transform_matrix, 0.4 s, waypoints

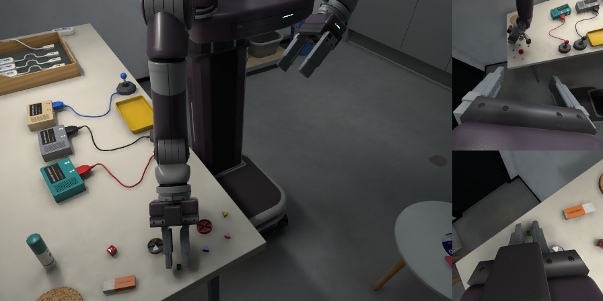R 555 -504 30, 61 -31 -73, -45 -89 0, 22. L 412 -126 294, 8 -73 -68, -91 22 -34, 94. Camera 910 -610 644, -64 39 -66, 52 85 1
right matrix: 0.649 -0.448 0.614 0.555 -0.329 -0.894 -0.305 -0.504 0.686 -0.004 -0.728 0.030; gripper: 0.022
left matrix: -0.399 -0.914 0.078 0.412 -0.644 0.219 -0.733 -0.126 0.653 -0.343 -0.676 0.294; gripper: 0.094

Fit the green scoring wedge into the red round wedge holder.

right matrix: 0.653 -0.449 0.610 0.555 -0.332 -0.894 -0.303 -0.503 0.681 -0.005 -0.732 0.026; gripper: 0.019
left matrix: -0.400 -0.913 0.078 0.412 -0.643 0.219 -0.734 -0.125 0.653 -0.344 -0.674 0.294
